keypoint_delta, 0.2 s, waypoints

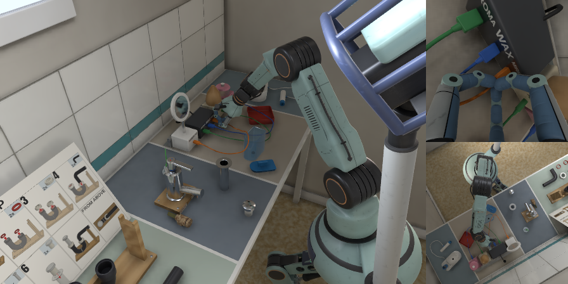R -1 824 1187, -52 82 23, 1 -27 96, 0, tips 0 -10 133, 4 2 130, -9 4 133. Base. Camera 855, -2 62 78, 100 3 0

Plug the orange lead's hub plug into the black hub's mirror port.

R501500499499501496499499505t500514490i487493489m518491484 B500500500
